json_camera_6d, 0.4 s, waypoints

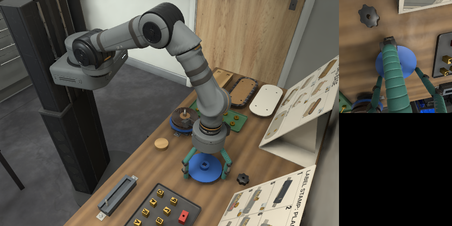R 118 191 886, 0 75 67, -2 67 -74, 128. Base. Camera 746, -1 -74 -67
{"arm": {"position": [0.118, 0.191, 0.886], "rotation": [1.000, 0.015, -0.014, -0.021, 0.667, -0.745], "gripper": 0.128}, "base": [0.000, 0.000, 0.000]}

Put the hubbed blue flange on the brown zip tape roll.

{"arm": {"position": [0.119, 0.191, 0.886], "rotation": [1.000, 0.014, -0.015, -0.021, 0.666, -0.745], "gripper": 0.107}, "base": [0.000, 0.000, 0.000]}
